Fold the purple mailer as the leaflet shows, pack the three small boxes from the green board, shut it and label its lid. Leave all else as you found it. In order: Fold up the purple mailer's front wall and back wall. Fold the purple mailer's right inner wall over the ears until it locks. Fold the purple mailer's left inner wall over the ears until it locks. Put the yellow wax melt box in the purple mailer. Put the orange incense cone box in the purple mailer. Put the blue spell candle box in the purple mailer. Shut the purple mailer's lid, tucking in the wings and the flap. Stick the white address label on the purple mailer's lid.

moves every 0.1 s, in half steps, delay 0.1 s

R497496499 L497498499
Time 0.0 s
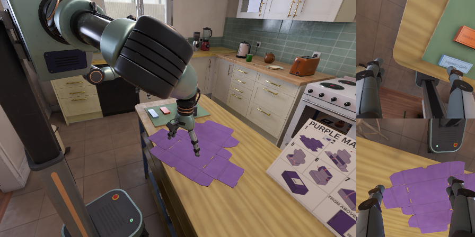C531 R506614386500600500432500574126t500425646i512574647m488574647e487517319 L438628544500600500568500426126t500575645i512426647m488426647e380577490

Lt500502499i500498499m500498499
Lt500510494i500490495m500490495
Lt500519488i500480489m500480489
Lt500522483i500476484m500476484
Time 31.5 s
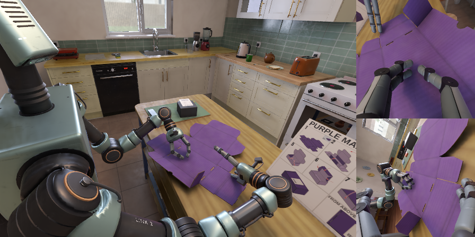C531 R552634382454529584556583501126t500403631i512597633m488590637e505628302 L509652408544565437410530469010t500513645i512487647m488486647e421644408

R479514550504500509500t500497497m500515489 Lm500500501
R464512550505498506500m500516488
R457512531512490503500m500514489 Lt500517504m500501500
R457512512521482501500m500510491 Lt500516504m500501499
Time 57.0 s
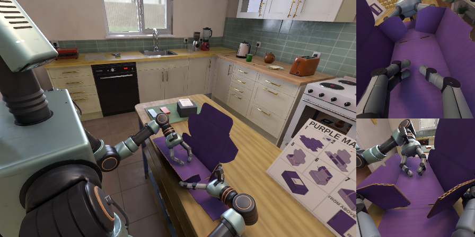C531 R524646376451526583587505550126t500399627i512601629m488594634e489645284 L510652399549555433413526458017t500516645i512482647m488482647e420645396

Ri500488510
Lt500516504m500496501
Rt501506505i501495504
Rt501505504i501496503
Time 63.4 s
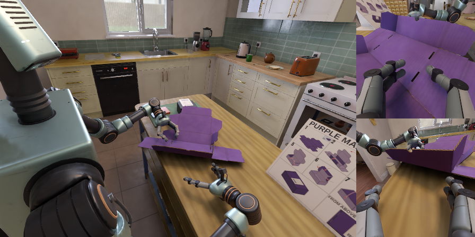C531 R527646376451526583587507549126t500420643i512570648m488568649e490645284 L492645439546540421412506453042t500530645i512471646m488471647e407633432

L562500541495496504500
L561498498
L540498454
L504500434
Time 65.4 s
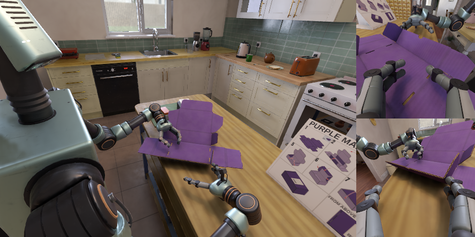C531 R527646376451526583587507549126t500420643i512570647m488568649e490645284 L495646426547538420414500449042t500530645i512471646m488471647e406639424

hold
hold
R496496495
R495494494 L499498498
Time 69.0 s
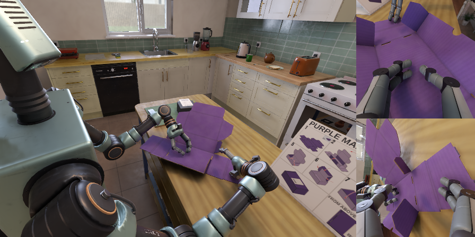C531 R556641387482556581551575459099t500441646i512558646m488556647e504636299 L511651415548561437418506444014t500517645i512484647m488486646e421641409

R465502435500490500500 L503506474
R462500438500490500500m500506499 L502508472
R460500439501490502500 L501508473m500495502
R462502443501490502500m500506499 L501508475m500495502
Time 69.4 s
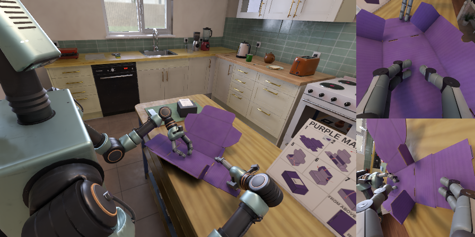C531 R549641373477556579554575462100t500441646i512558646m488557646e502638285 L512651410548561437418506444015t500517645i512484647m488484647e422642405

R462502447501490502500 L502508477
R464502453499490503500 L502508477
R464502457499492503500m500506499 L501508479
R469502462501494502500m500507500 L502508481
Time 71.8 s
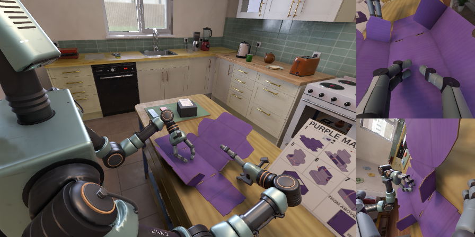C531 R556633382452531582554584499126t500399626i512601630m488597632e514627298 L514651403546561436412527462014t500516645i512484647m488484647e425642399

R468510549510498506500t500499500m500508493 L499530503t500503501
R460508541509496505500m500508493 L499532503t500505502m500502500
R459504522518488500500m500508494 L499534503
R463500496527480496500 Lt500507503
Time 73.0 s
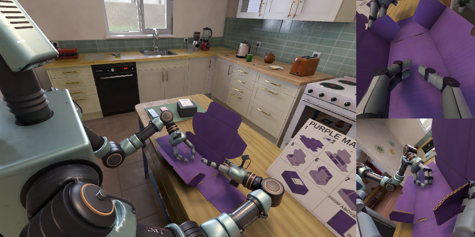C531 R536632380430509570562556555126t500398626i512601629m488605627e508632301 L514652403548559435412529462013t500514644i512484647m488483647e424642399

R482522480521478470500m500496501
R485524483520478468500m500496501 Lt500514504m500505499
R489526485519482466500m500495500 Lm500505499
R492530488521486466500m500497499 Lt500515505
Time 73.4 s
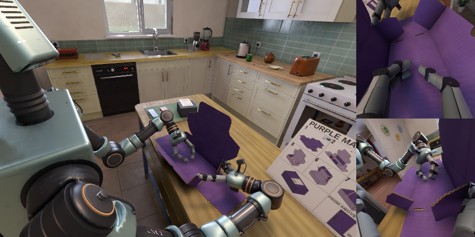C531 R533637375424515563564533570126t500398626i512601629m488605627e508632301 L514652403548559435412529462013t500514644i512484647m488483647e424642399

R492532493521488466500m500499497 Lt500515505m500505499
R493534499521492466500m500501494 Lt500516505
R490536507521502466500m500503492
R487534515521516470500i500501499m500504490 Lt500517505
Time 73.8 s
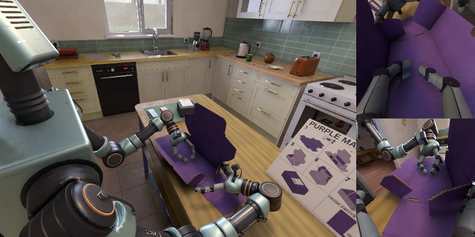C531 R532643373425525561564505577126t500398626i512602629m488604628e507634299 L514652403548559435412529462014t500515644i512484647m488484647e424642399

R478528528519536480500m500506489
R472518535514548491500m500501497 Lt500518505
R479508526506536499500m500497502
Ri500499501m500496503 Lm500505498
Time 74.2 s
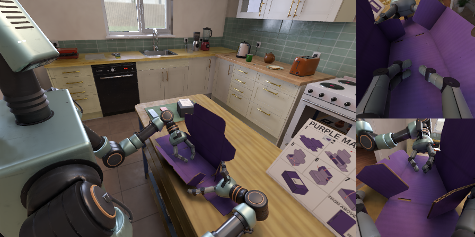C531 R529648377445526579578484560126t500398626i512604627m488607625e495642290 L514652403547559435412529462014t500515644i512484647m488484647e424642399

R496504506m500498501 L498538501503498505500
Rm500499499
R498502505t500504503m500494502
R502498510494500507500t500512510m500486508 Lm500503499
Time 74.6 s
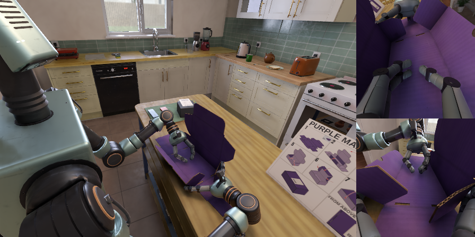C531 R528649379450525583583484554126t500398626i512604627m488603629e491644288 L514652403547560435412529462014t500516644i512484647m488486646e425642400

R508492512491502513500t500512510m500487507
R510488513488502517500t500506505i500497502m500502498 Lm500502499
R512488512486502518500t500501500i500494505m500502499
R512488512484502518500m500501500
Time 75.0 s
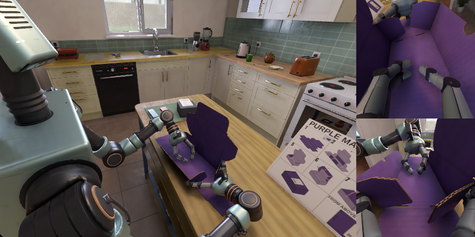C531 R530647380449525582584493554126t500406633i512602629m488596632e493643289 L514652403547560435412528462014t500516644i512484647m488485646e425642400

R513490509486500518500t500503502i500493505m500496503 Lm500502500
R510494506491500513500 Lm500501500
hold
hold
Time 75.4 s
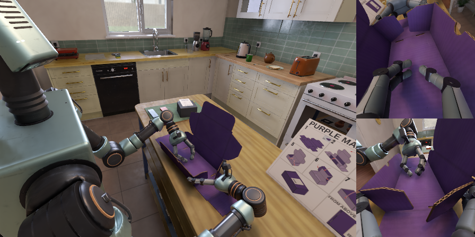C531 R531645380446526580584505554126t500406632i512599631m488594634e496641292 L514652403547560435412528462014t500516644i512484647m488485646e425642399

hold
R503502505t500502503i500488509m500488508
Rt500503504i500487510m500485510 Lm500500501
Rt500504504i500489508m500485509
Rt500505504i500495504m500484509
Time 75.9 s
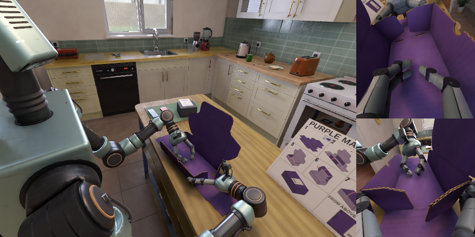C531 R532645380446526580584505554126t500405633i512594635m488588639e496641292 L514652403547560435412528462014t500516644i512484647m488485646e425642400

Ri500499501m500482509 Lm500499500
Ri500499501m500480509
Rt500503502i500492505m500480508
Lm500499501
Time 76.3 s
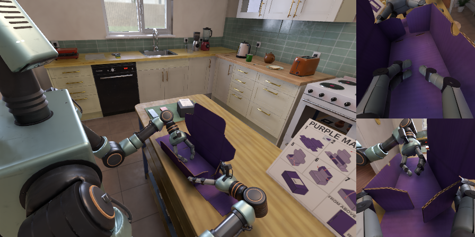C531 R532645380447526581584505554126t500407635i512589639m488582643e497641292 L514652403547560435412528462014t500516644i512484647m488485646e425642400

Lm500498501
hold
Ri500495503
Ri500493504
Ri500494504m500488505 Lm500497501
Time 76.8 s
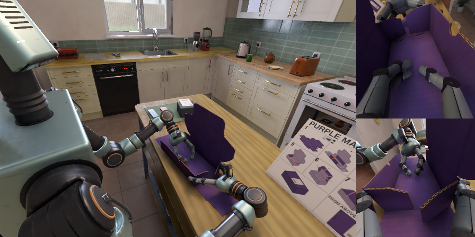C531 R532645380447526581584505554126t500407635i512584642m488579644e497641292 L514652403547560435412528462014t500516644i512484647m488485646e425642400

R495500503t500501501i500498501m500496502
R497500499t500499499i500501499m500501499
R498498496t500498498i500502498m500502499 Lt500517506
R501496493t500497497i500502498m500501499
Lm500497502
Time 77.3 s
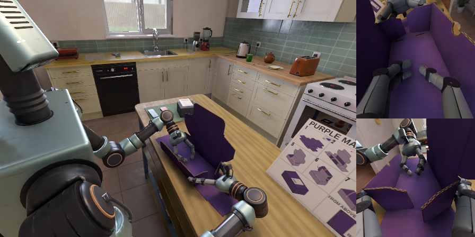C531 R532645379446526580584506554126t500406634i512587641m488583642e497641291 L514652403547559435412528462014t500515644i512484647m488485646e425642399

Lm500498501
Rt500507505i500491505m500494503 Lm500501500
Rt500514508i500484507m500488505 Lt500518505
Rt500503503i500482508m500485507 Lm500501499
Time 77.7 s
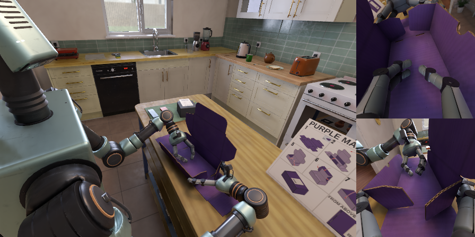C531 R532644379446526580584506554126t500404632i512588640m488586640e497641291 L514652403547559435412528462014t500515645i512484647m488482647e425642400

Rt500502503i500488505m500487506
Rm500488505 Lm500501499
Rt501505504i500493503m500490504
Ri500494503m500491504
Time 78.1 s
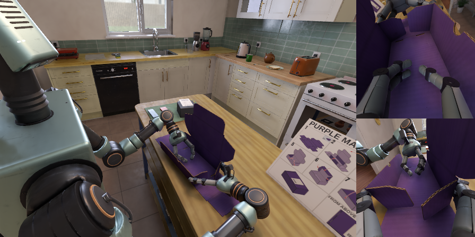C531 R532644378447526580584506554126t500406634i512579644m488580643e497641290 L514652403547560435412528462014t500515645i512484647m488484646e425642400

Rt501505503
Rt501503502m499491503 Lt500518504
hold
hold
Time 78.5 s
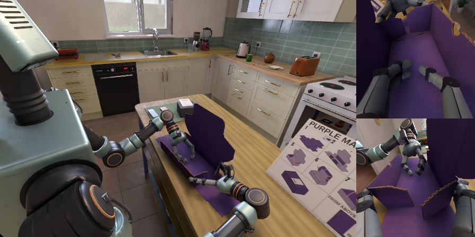C531 R532644378446526580584506554126t500408636i512579644m488580643e497641290 L514652403547560435412528462014t500516644i512484647m488484646e425642400

Lt500517505
Lm500500501
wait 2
R496504506 Lt500516505
R498506510498504501500
R498506510498506501500 L498534501m500499501
R498508510 L498528501
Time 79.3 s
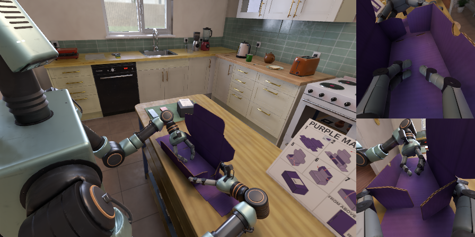C531 R533644379448526581585506553126t500407635i512578644m488578643e497641290 L514652403547560435412528462015t500516644i512484647m488484647e425642400

L498518501
R498506505 L496508502
L495496504501502502500t500515505m500499500
Ri500497501m500496501 L492486511500506500500t500513504
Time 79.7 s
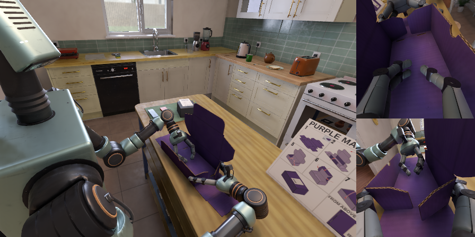C531 R533645380448526582585506552126t500407635i512576645m488575644e496642290 L514651404546561435412527462018t500519646i512484647m488484647e425642399

R496500500500502500500t500503502m500498501 L481478534496508497500t500509503
L465472561492508493500t500501501
L449478584486504489500t500490498
L442486592480500490500t500488496
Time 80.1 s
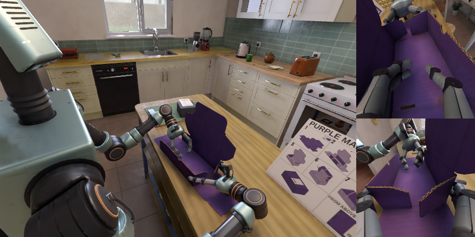C531 R533645380449526582585506551126t500408636i512576645m488575645e496642290 L509647413545557431410528465028t500529650i512484647m488484647e423641408

L438494594473492499500
L443498589468486511500
L448504582464482522500t500498499
L452504576463480529500
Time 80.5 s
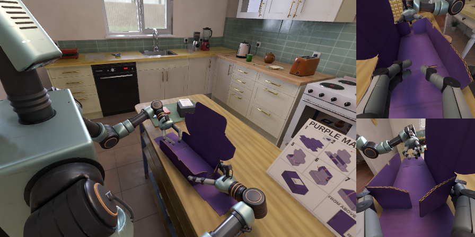C531 R532645380449526582586506551126t500408636i512576645m488575645e496642290 L498645432548543424413518455017t500518646i512484647m488484647e410637425

L468502549475484521500
hold
hold
L500500496
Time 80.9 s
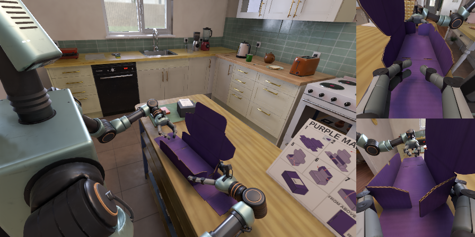C531 R532645380449526582586506551126t500408636i512576645m488575645e496642290 L492646441551537422416500446016t500517646i512484647m488484647e404634432

hold
hold
L498500496
hold
hold
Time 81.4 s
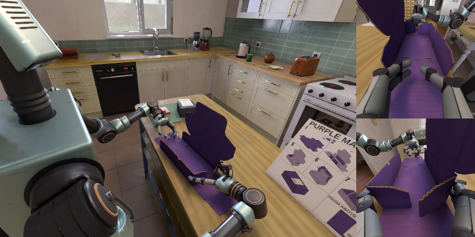C531 R532645380449526582586506551126t500408636i512576645m488575645e496642290 L492646440551537422416500446016t500517646i512484647m488484647e404634432

L499500498
hold
hold
L489500505496500497500
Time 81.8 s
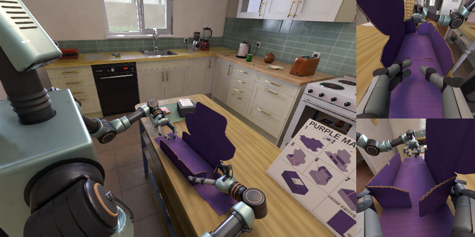C531 R532645380449526582586506551126t500408636i512576645m488575645e496642290 L492646440551537422416500446016t500517646i512484647m488484647e404634432

L480500514494500496500
L484500512
L493498503
hold
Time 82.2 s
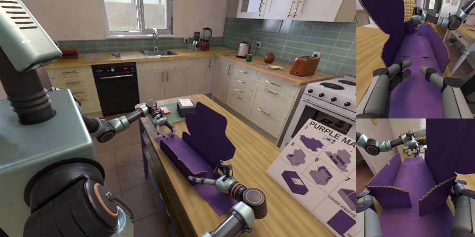C531 R532645380449526582586506551126t500408636i512576645m488575645e496642290 L490646442551534421416500446016t500517646i512484647m488484647e403633433

hold
hold
hold
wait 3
Lt500521500i500485500m500485500
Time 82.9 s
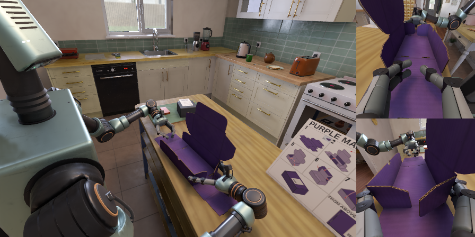C531 R532645380449526582586506551126t500408636i512576645m488575645e496642290 L490646442551534421416500446016t500517646i512484647m488484647e402633433

Lt500530502i500478503m500477503
Lt500528502i500475503m500475503
Lt500524500i500475501m500475501
Lt500521498i500475498m500475498
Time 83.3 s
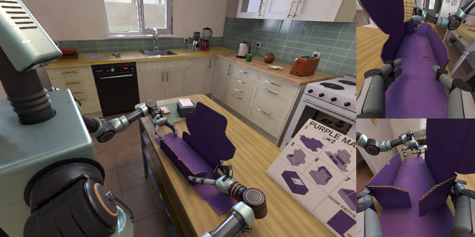C531 R532645380449526582586506551126t500408636i512576645m488575645e496642290 L490646442551534421416500446069t500546648i512461650m488460650e402633433

Lt500518498i500475496m500475496
Lt500514498i500475494m500475494
Lt500511498i500480494m500480494
Lt500510497i500485495m500485495
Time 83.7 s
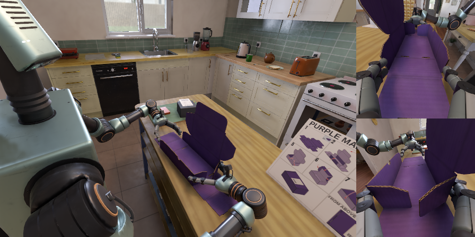C531 R532645380449526582586506551126t500408636i512576645m488575645e496642290 L490646442551534421416500446121t500568646i512431646m488430646e402633433

Lt500510497i500489497m500489496
Lt500508498i500492498m500491497
Lt500508497i500492497m500492497
Lt500503499i500503501m500504502
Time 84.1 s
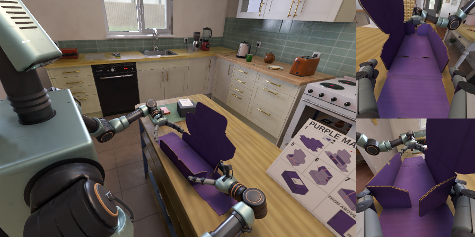C531 R532645380449526582586506551126t500408636i512576645m488575645e496642290 L490646442551534421416500446126t500580642i512416641m488415641e402633433

L501498497t500509494i500496496m500498497
L504498494t500513490i500491492m500492493
L506498493
L506498493t500506495i500493495
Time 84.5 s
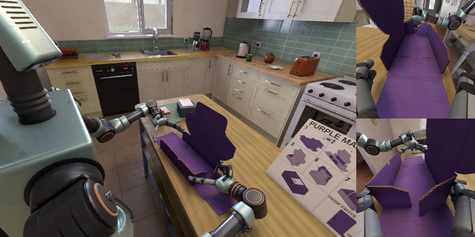C531 R532645380449526582586506551126t500408636i512576645m488575645e496642290 L491646442551534421416500446126t500591635i512410636m488410637e403633433

hold
Li500498499
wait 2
L507498483
L518498469
